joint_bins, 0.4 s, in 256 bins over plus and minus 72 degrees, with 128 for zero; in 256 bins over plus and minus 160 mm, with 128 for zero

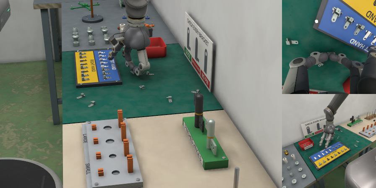R joints 30 52 30 100 -42 47 -114, 602 -39 798, -5 9 -100, -46 88 10, 1, tips 0 -14 158, 30 120 161, 0 11 159, -30 119 162. Torso joints 758. Camera 521 -1571 1446, 6 90 -43, 100 -8 -2

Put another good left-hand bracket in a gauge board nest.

122 116 122 141 141 116 171 0 128 129 128 128 122 132 128 126 128 128 124 131 128
